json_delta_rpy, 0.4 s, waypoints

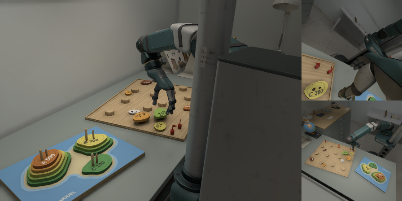R 242 529 130, -11 0 -99, -18 -98 2, 76, tips 15 1 125, 22 93 125, 4 92 125. Base. Camera -430 -41 541, 67 62 -40, 69 -72 3

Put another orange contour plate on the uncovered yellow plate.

{"arm": {"position": {"x": 0.0, "y": 1.1, "z": -0.5}, "rotation": {"roll": 0.0, "pitch": 0.1, "yaw": 0.0}, "thumb": {"thumb_x": 0.1, "thumb_y": 0.1, "thumb_z": 0.0}, "index": {"index_x": -0.1, "index_y": 1.1, "index_z": -0.1}, "middle": {"middle_x": 0.0, "middle_y": 0.6, "middle_z": 0.0}}, "base": {"forward": 79.4, "left": 4.9, "turn_left": 7.4}}
